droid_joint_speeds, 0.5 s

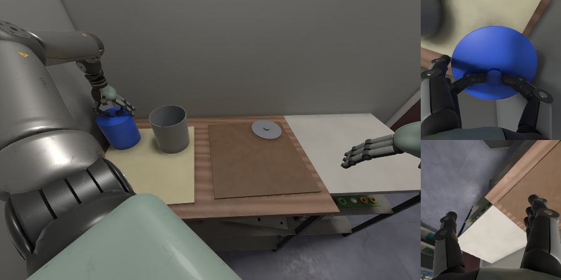R joints 135 19 -124 94 -71 41 68, 543 -129 302, 0 0 -100, 0 100 0, 126, tips 0 -75 145, 23 74 147, 0 74 147, -23 74 147. L joints -12 113 -25 60 -68 37 36, 299 801 175, 0 2 -100, -88 48 1, 23, tips 0 27 129, 23 -78 145, 0 -14 129, -23 -86 142. Torso joints 721. Base. Head 40 45. Camera 113 51 630, 54 46 -71, 64 -77 0

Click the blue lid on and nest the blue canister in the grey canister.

[0.01, 0.02, 0.00, 0.02, 0.00, -0.01, 0.01, 0.00, 0.000, 0.000, 0.000, 0.000, 0.000, 0.000, 0.000, 0.000, 0.000, 0.000, 0.000, 0.000, 0.07, 0.05, -0.04, 0.02, -0.05, 0.02, -0.03, 0.94, 0.000, 0.000, 0.000, 0.000, 0.000, 0.000, 0.000, 0.000, 0.000, 0.000, 0.000, 0.000, 0.001, 0.000, 0.000, -0.002, 0.00, 0.00]
